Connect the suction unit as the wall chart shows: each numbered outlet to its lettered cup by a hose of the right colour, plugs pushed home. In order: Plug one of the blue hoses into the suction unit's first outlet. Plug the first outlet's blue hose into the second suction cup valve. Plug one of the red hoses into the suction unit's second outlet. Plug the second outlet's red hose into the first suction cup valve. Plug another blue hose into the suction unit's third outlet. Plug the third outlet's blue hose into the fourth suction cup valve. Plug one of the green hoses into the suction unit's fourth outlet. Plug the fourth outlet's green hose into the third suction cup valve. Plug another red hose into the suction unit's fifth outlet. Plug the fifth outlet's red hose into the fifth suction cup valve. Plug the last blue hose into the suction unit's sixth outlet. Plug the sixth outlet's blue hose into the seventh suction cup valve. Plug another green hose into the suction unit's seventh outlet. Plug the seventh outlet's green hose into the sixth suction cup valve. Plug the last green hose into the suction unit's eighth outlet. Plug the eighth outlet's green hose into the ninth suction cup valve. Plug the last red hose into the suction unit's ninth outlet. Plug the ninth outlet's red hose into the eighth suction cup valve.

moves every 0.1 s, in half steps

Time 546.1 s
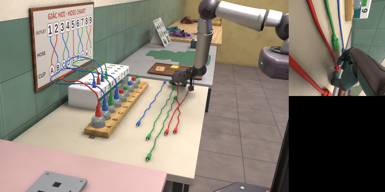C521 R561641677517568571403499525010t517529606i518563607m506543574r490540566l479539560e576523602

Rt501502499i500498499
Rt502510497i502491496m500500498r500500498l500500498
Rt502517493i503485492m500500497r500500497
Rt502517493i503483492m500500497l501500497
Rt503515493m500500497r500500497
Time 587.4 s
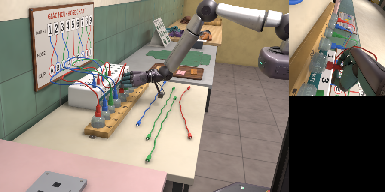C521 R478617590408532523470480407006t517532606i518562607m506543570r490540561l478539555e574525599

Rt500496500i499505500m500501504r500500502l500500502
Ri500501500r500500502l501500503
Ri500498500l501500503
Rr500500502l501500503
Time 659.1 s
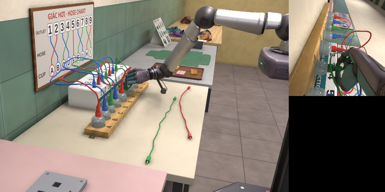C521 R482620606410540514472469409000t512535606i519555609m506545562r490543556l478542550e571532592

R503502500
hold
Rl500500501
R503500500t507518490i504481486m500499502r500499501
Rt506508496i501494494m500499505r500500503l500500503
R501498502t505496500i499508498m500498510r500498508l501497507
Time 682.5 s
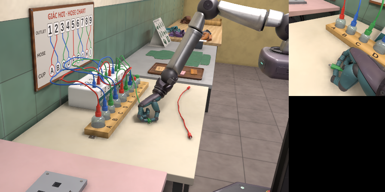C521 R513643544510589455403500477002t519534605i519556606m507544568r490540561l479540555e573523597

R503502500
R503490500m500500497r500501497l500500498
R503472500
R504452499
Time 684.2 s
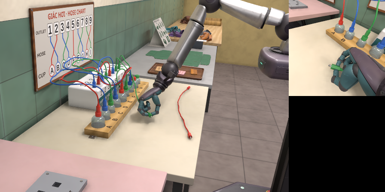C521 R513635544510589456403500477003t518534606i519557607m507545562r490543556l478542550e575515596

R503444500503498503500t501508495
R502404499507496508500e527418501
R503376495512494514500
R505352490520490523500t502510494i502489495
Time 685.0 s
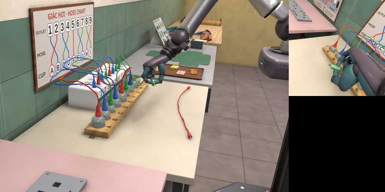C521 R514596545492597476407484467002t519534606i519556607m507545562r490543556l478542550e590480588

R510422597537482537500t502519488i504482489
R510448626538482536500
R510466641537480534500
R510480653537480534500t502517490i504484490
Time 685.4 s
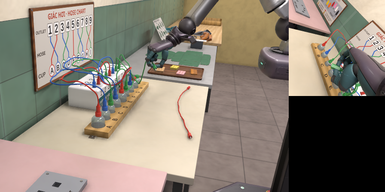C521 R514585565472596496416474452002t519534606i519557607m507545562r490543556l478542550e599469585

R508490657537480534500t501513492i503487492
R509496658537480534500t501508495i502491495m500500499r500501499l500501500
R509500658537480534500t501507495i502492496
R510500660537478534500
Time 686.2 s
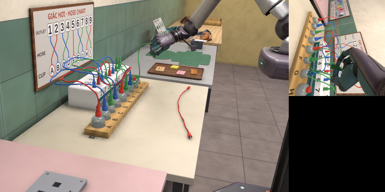C521 R515583622433571522445474420002t519534606i520557608m507545562r490543556l478542550e599478604

R497534656537476531500i500491496
R485558642537476531500
R475584624536476530500
R463604589533480527500
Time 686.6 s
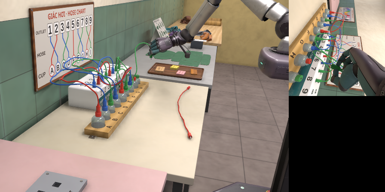C521 R511592648418552525462484409003t519534606i518557608m507545562r490543556l478542550e596497619

R456612559528484523500t500510494i502489494
R451600534521488519500t501512493i503487493
R449580523516490515500t501514491i503486491
R453552516511494509500t502516490i504484490
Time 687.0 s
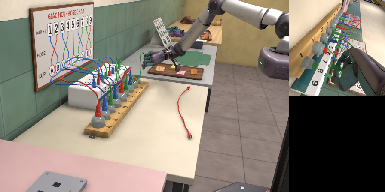C521 R503609657411538524472494404002t519534606i519557607m507545562r490543556l478542550e592522626

R461532510507498508500t501520488i504481488
R474512504503500503500i504480487
Rt501517490i504483490r499501499
Rt500513493i502487493m500501499l500501500
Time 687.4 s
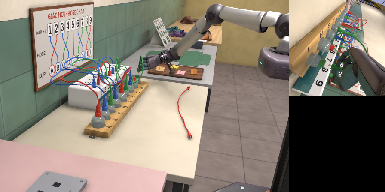C521 R497613658409535523474496404002t518534606i519556607m507545562r490543556l478542550e591531626

Rt500510495i502489495
hold
Rm500499500
hold
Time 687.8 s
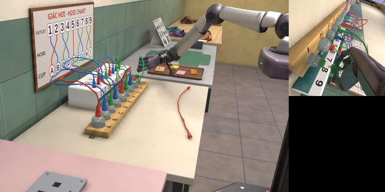C521 R497613658409535523473496404003t517534607i521556608m507546562r489544555l478543550e591531626

hold
R500498497
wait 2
R499500498492504499500
R499502498486506499500
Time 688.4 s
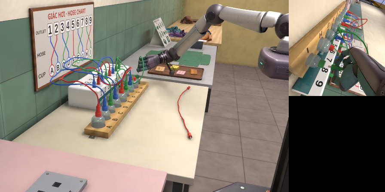C521 R497613658410536524472494404002t517534607i521556608m507545562r489544555l478543550e591531626

R498504501479510497500
R498502501479510497500
R500500500483506499500
hold
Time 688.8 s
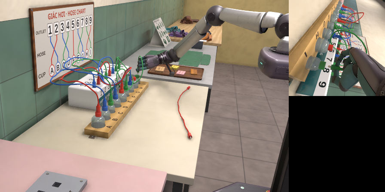C521 R496614658411540523468483407002t517534607i521556608m507545562r489544555l478543550e591533627

hold
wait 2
R500500500502500499500
R496502501502500496500
R496506501500500494500
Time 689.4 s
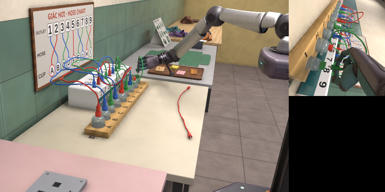C521 R496614659412541523468483407002t517534607i521556608m507545562r489544555l478543550e591533627

R499508498
R502508499
R502506499
R502504499
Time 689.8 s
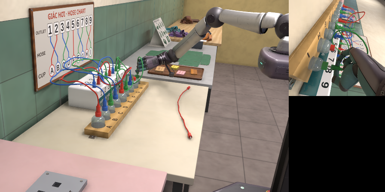C521 R496616659412542523468484407002t517534607i521556608m507545562r489544555l478543550e591535627

R502506499
R502506499
R502508499t502512494i500488494m500500501l500499501
R503508497t503514492i501486492
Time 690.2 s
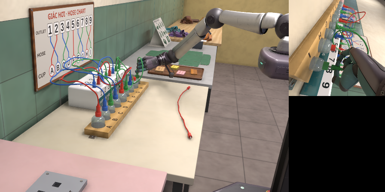C521 R495617659412542523468484407002t516534607i521556608m507545562r489544555l478542550e591536627

R502498499t503516490i501484490
Rt504518489i500483489
R503496500l501500500
hold
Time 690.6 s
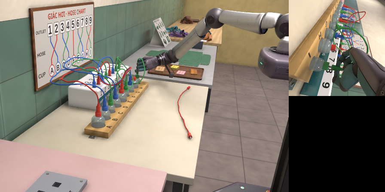C521 R495617659412542523468484407002t516534607i519556608m507545563r489544555l477542551e591536627

hold
hold
Rt504517490
R504502499500500503500t503513493i502486493m500500499
R504504499498502507500t504515492i503485491
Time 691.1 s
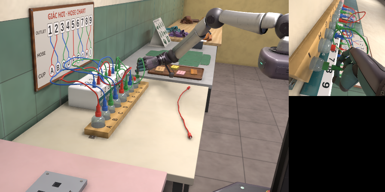C521 R496617659412542523468483407002t516534607i519556608m507545563r489544555l478542551e591536627

R506508500497502508500t504517490i503483489
R504510499t504520488i504481487
R504512499495500504500t505522486i505479485m500500501
R503512500
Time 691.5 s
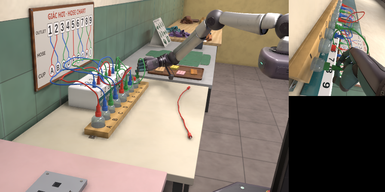C521 R496617659411539523468481407002t515534607i519556608m507545562r489544555l478542551e592538627

R504514502496500501500
R504516502
R506518500
R504520499
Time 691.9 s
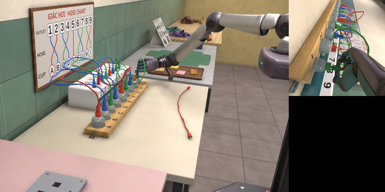C521 R496618659410538522468478408001t514535606i519556608m507545563r489544555l478542551e592541628

R504522499
R503518500
hold
hold
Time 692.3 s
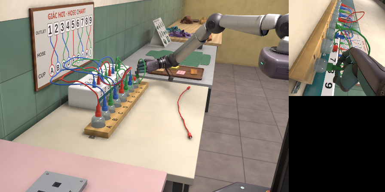C521 R496619659410538522468478408001t514535606i519556608m507545563r489544555l478542551e592542628

R503498500
R503498500500500500500
hold
hold
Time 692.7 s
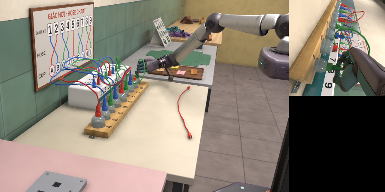C521 R496619659410539522468478408001t514535606i519556608m507545563r489544555l478542551e592541628

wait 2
R504500499t505519489i504481488m500500501r500499501l500500501
R504498499t504509496i502493495m500499505r500500503l500500503
Rt503496499i499506499m500499509r501498508l501498506
R509498498t502492501i498511500m499501508r500498506l501498507
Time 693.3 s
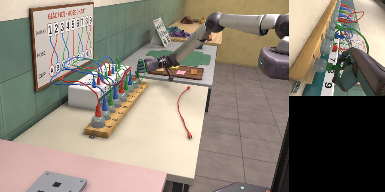C521 R496619659410539522468478408004t516533606i519559607m507544569r490542560l478540555e592541628

R540492492499506496500t503491501i498512500m499500506l501498506
R578482483499512493500t501493501m500500502r500500502l501499503
R610476477497520484500t501498500i500502500m500499501r500500502
R630478476495528475500t500500499m500499501r500500502
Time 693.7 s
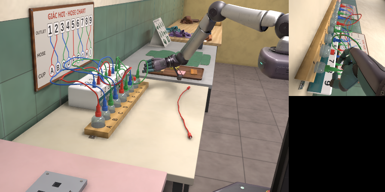C521 R509617657415544529459479411016t518526607i517569608m506544573r490541564l479539559e593527629

R629480479492536470500r500500502
R622484480490542469500m500500501
R605486478489548472500r500499501
R588488480490552477500r500499501
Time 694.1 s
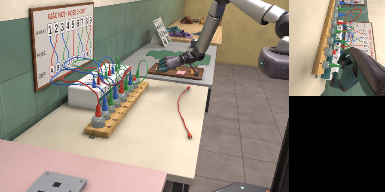C521 R530615654434559546435484426015t518526606i517568608m506544574r490541566l479539559e598506627

R571488481492554481500
R558490487493554482500
R547490494493554485500
R537490500492556488500
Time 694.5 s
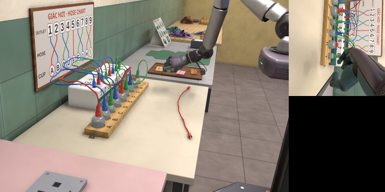C521 R541614653457567560413488452015t518526606i517568608m506544574r490540566l479539559e599495621

R531490505494556490500
R527490513495556491500
R530490522495556491500
R534492531496558493500
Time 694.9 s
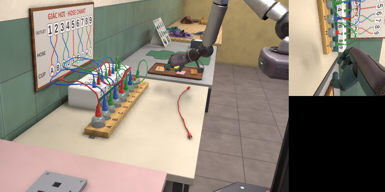C521 R547613656483572568402492484015t518526606i517568608m506544574r490540566l479539559e596490614

R550494536499558493500
R572494538503558492500e479492460
R594498536506556492500
R614504531509552492500
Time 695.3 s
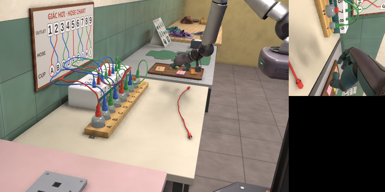C521 R561612662510571569402496518015t518526606i517568608m506544574r490540566l479539559e592488607

R607522527509544492500
R581544520506536492500
R546556513502526493500
R521554506500518494500
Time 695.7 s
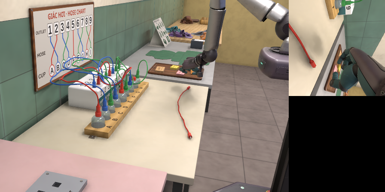C521 R574620665527569567408500538015t518526606i517568608m506544574r490540566l479539559e588494606

R507538499
R502520499
hold
hold
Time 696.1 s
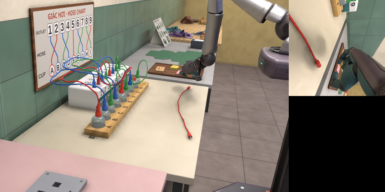C521 R575623665530568567409501541015t518526606i517568608m506544574r490540566l479539559e585499606

R503500500
hold
R500524500500502500500
R497564500501504502500e480564517
R497590500
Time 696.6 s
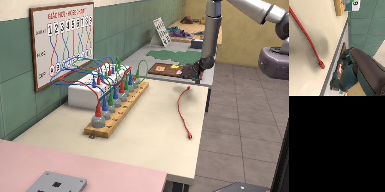C521 R574630665531568567409500542015t518526606i517568608m506544574r490540566l479539559e583503607

R500586500
R501562502
R502542499
R502528499
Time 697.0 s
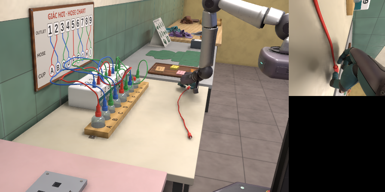C521 R574641666531568567409500542015t518526606i517568608m506544574r490540566l479539559e581516609

R502518499
R502512499
Rt501504501i501496501
hold
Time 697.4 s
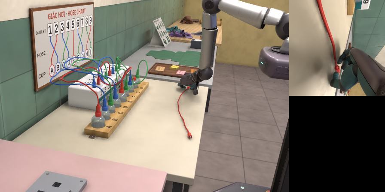C521 R574641666530568567409499542013t516527606i517566607m506544574r490540566l479539559e580517610

hold
Rt501503501i500496501
Ri500496500
Ri500495500
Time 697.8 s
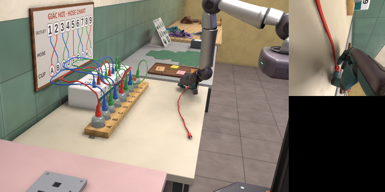C521 R574641666530568567409498542009t516530606i517565607m506544574r490540566l479539559e580517610

Rt501497500
hold
hold
Rt501502499i500497499
Rt502511496i502491496m500500498r500500498l500501498
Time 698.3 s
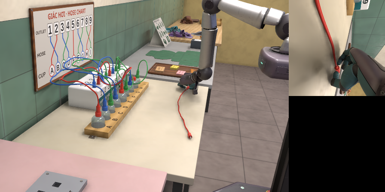C521 R573641666530568567409498542011t516528606i518564607m506544574r490540566l479539559e580517610

Rt503517493i503485492m500500497r500500497l500500497
Rt503517493i503483492m500500497l501500497
Rm500500497r500500497l501501498
Rm500500497r500500497l501501498
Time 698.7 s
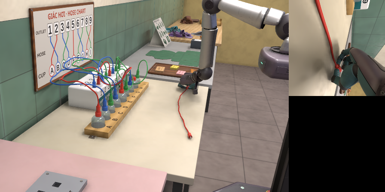C521 R574641667530568567409498542001t518536604i522560605m506544571r490540563l479539556e580517610

Rt501514493i499486494m500500497l500500498
R507514489t502515492i499485493m500500497r500500497l500500498
R507504489
R506486495i501484492m500500497r500501497l500501498
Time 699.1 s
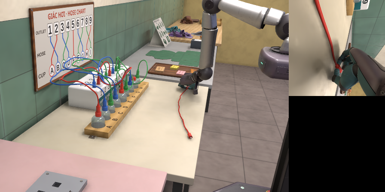C521 R574641666530568567409499542000t517536605i518560606m506544567r490540560l479540554e580517610

R504464499
R503448500t501513492i503485492m500500497r500501498l500501498
R503458500t500509495i502489495m500501497r500501498l500501498
Rt499505497i501493497
